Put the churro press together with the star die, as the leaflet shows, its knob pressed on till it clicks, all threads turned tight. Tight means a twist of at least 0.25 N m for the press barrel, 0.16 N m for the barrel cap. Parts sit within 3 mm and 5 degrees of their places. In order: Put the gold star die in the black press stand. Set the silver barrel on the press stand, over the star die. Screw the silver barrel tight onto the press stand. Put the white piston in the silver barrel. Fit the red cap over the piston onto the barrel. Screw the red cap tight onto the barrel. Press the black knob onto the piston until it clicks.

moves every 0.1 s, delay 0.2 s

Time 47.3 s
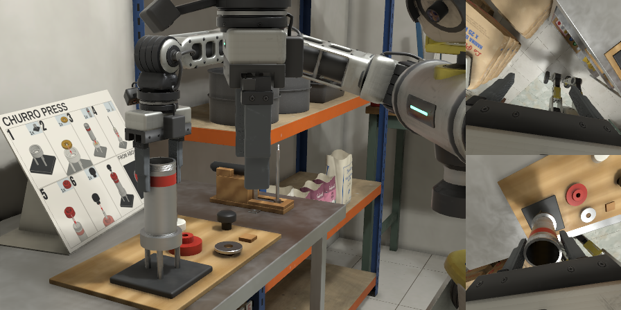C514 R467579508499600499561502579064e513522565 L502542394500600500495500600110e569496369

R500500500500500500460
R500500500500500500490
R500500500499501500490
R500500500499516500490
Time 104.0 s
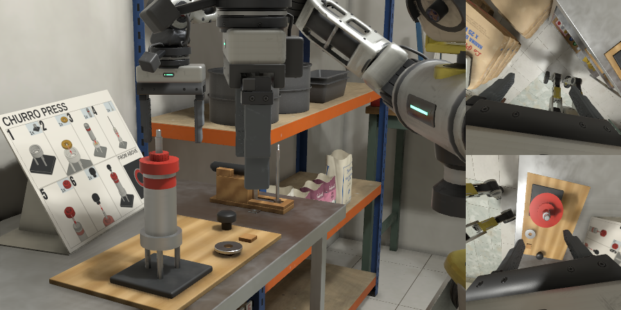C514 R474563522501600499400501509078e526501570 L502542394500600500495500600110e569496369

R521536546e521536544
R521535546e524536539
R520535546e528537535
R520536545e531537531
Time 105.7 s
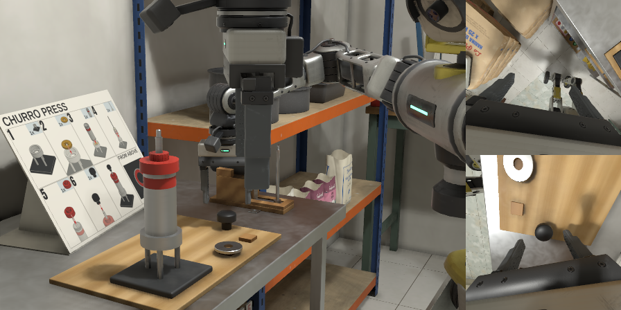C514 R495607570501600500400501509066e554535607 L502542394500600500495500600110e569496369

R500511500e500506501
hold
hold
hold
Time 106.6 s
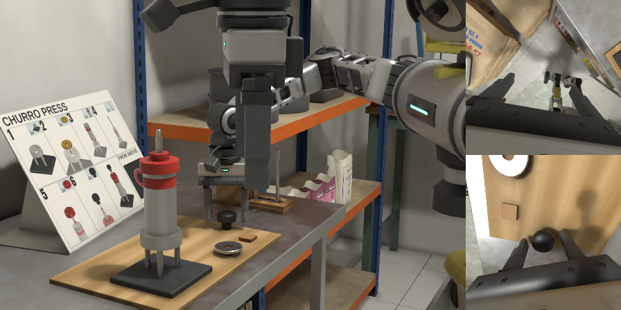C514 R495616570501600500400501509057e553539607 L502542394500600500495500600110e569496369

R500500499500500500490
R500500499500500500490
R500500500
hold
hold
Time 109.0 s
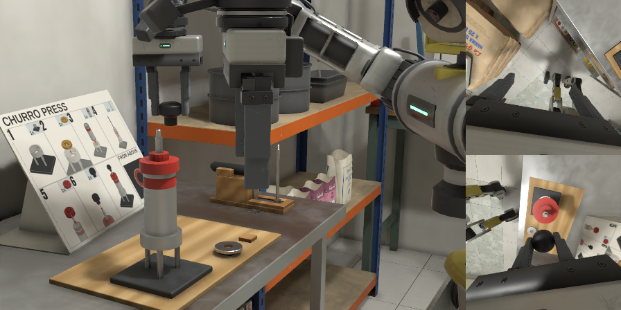C514 R470546513502600500400502509040e518507561 L502542394500600500495500600110e569496369

R497507496
R499506501
R500503501
hold
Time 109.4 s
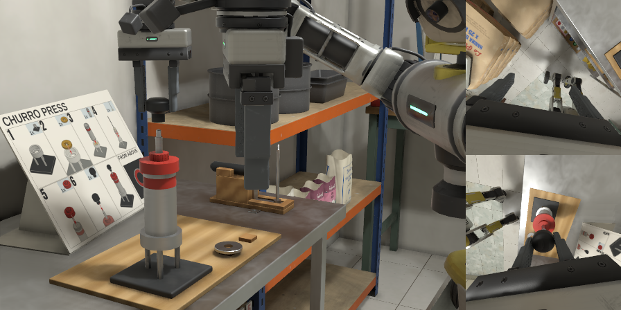C514 R467547507501600500400501509040e517507557 L502542394500600500495500600110e569496369

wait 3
R500500500
hold
hold
R500501500
R500503500
R500505501
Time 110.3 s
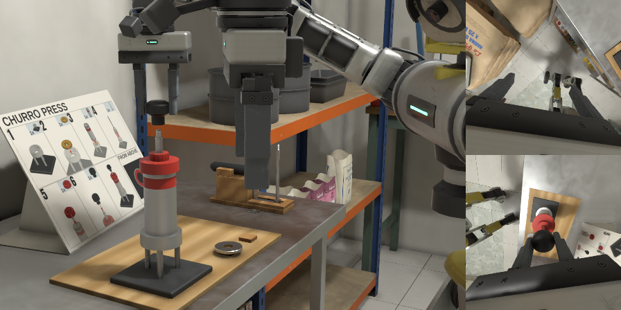C514 R467548508501600500400501509040e516507558 L502542394500600500495500600110e569496369

R500505501
R500506500
R500506499
R500504500
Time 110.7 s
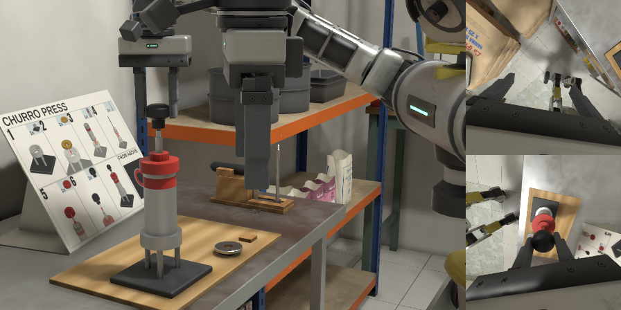C514 R467549508501600500400501509040e516508559 L502542394500600500495500600110e569496369

R500502500
hold
hold
hold
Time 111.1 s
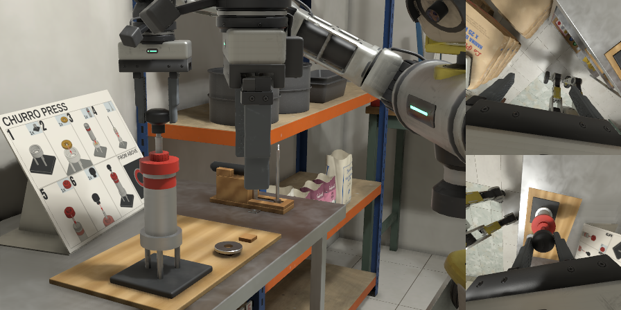C514 R467551508501600500400501509040e516509559 L502542394500600500495500600110e569496369

R500505500
R500511500
R500515500
R500519500
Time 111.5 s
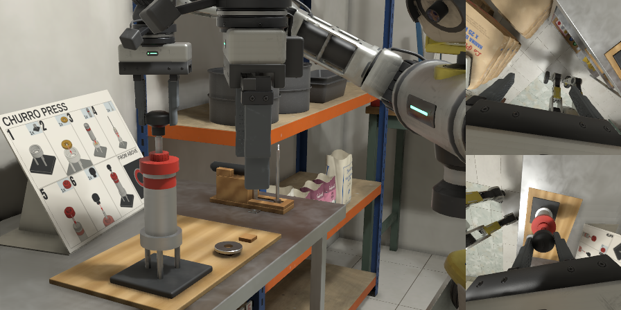C514 R467553508501600500400501509040e516509559 L502542394500600500495500600110e569496369

R499521500
R499519501
R499510501
R499502500
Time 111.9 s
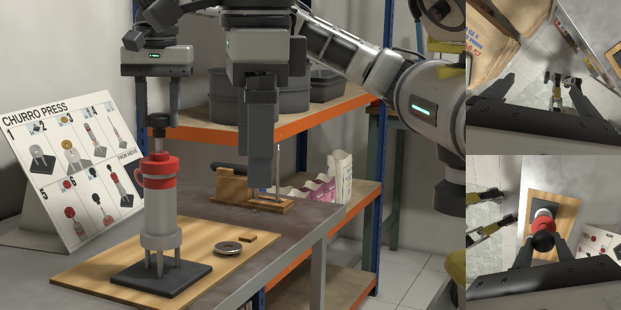C514 R468553508500600499400500509040e516510560 L502542394499600500495500600110e569496369

R499500500
hold
hold
hold
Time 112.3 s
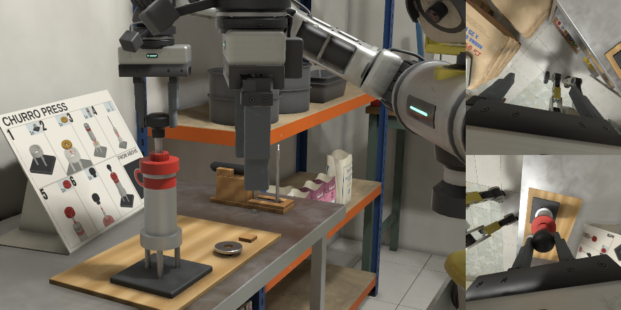C514 R467553508501600500400501509040e516510559 L502542394500600500495500600110e569496369

R500500500500500500518
hold
hold
hold
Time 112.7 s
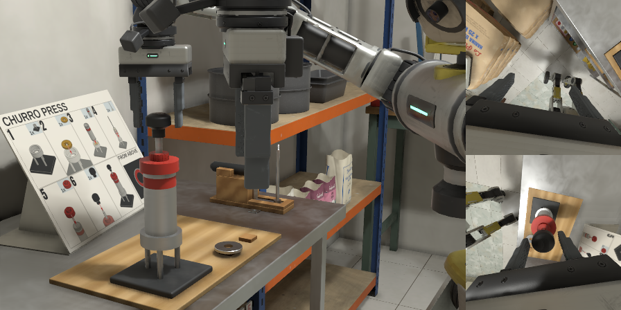C514 R467553508501600500400501509058e516510559 L502542394500600500495500600110e569496369

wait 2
R500483500
R503467501
R518466505
R534475509e520480520
R545487513e526480529
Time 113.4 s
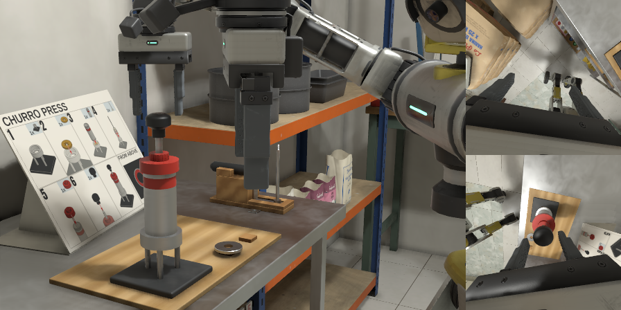C514 R468546508501600499400501509058e517507558 L502542394500600500495500600110e569496369

R549496513e529484532
R542500511e526488526
R531501508e519492518
R516501505
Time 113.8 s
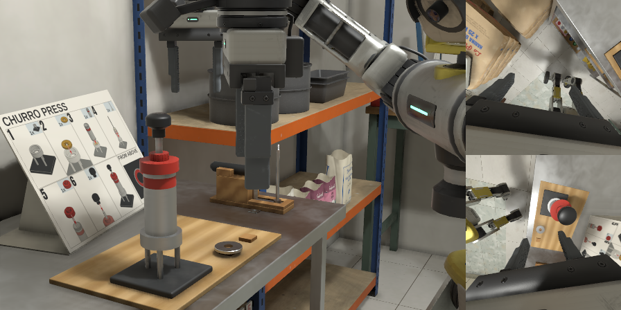C514 R485539513500600500400500509058e527499569 L502542394500600500495500600110e569496369

R505501502
hold
R500500499
hold
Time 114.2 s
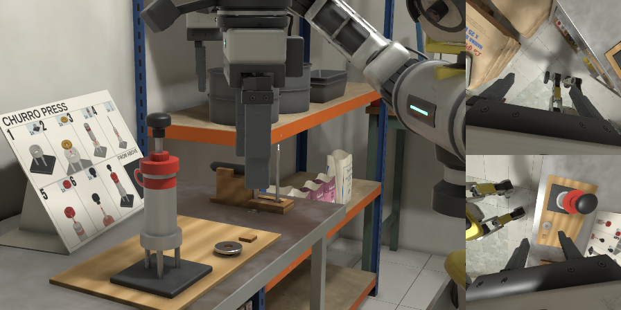C514 R494539515501600500400501509058e533497574 L502542394500600500495500600110e569496369

hold
hold
hold
hold
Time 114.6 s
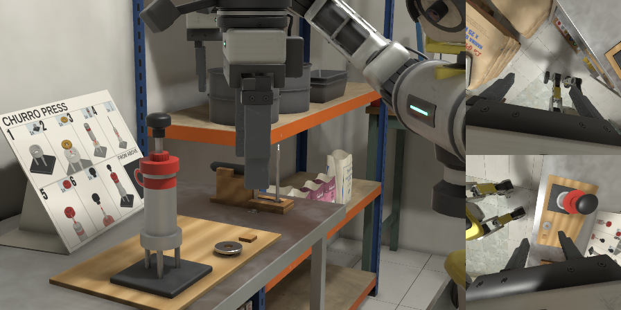C514 R494539515501600500400501509058e532497574 L502542394500600500495500600110e569496369

hold
hold
hold
hold
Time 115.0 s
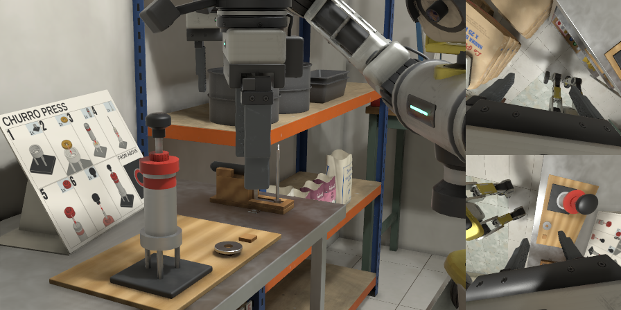C514 R494539515501600500400501509058e532497574 L502542394500600500495500600110e569496369

done
